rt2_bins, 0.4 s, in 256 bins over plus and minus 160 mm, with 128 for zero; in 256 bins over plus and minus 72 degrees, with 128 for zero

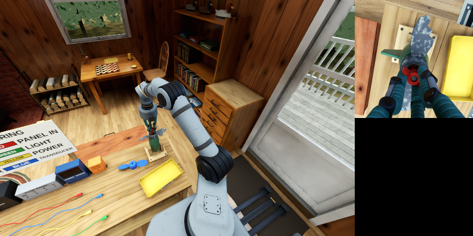R 625 20 251, 0 0 -100, -54 -84 0, 21. Camera 16 133 926, 65 -32 -69, -44 -90 0

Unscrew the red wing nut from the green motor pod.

0 128 128 126 128 128 128 145
